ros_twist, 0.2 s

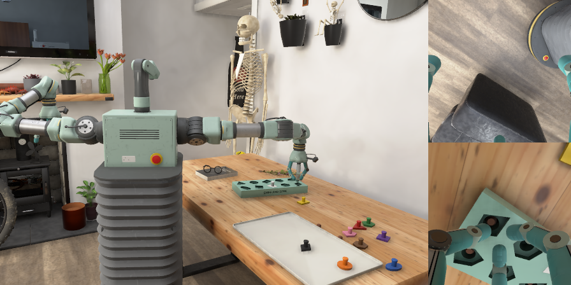R 285 -741 76, 0 0 -100, -27 96 0, 21, tips 0 -20 145, 15 9 144, -15 9 144. L 276 457 288, 0 0 -100, 0 -100 0, 142, tips 0 82 147, 71 -41 147, -71 -41 147. Base. Camera -1353 -188 609, 98 -7 -21, -7 -100 2

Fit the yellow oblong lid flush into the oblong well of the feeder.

right_twist: {linear: {x: -0.226, y: 0.020, z: 0.002}, angular: {x: 0.00, y: 0.00, z: 0.00}}
right_gripper: {position: 0.032}
right_thumb: {thumb_x: 0.000, thumb_y: 0.000, thumb_z: 0.000}
right_index: {index_x: 0.000, index_y: 0.000, index_z: 0.000}
right_middle: {middle_x: 0.000, middle_y: 0.000, middle_z: 0.000}
left_twist: {linear: {x: 0.001, y: 0.002, z: 0.000}, angular: {x: 0.00, y: 0.00, z: 0.00}}
left_gripper: {position: 0.142}
left_thumb: {thumb_x: 0.000, thumb_y: 0.000, thumb_z: 0.000}
left_index: {index_x: 0.000, index_y: 0.000, index_z: 0.000}
left_middle: {middle_x: 0.000, middle_y: 0.000, middle_z: 0.000}
cmd_vel: {linear: {x: 0.000, y: 0.000}, angular: {z: 0.00}}
